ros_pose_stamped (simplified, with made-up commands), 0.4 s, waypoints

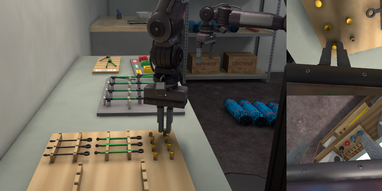R 352 -148 81, 0 0 -100, 0 100 0, 110. L 125 509 39, 0 0 -100, 94 35 0, 10. Base. Camera -298 1130 412, 59 -73 -35, -78 -63 0
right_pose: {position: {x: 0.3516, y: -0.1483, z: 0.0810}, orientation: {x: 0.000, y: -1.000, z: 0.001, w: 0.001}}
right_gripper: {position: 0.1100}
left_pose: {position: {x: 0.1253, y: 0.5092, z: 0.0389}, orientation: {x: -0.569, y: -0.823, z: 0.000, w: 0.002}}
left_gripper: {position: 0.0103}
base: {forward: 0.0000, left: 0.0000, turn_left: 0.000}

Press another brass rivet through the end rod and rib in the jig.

right_pose: {position: {x: 0.3518, y: -0.1483, z: 0.0809}, orientation: {x: 0.000, y: -1.000, z: 0.000, w: 0.001}}
left_pose: {position: {x: 0.1254, y: 0.5094, z: 0.0500}, orientation: {x: -0.569, y: -0.823, z: 0.000, w: 0.002}}
left_gripper: {position: 0.0000}
base: {forward: 0.0000, left: -0.0001, turn_left: 0.000}
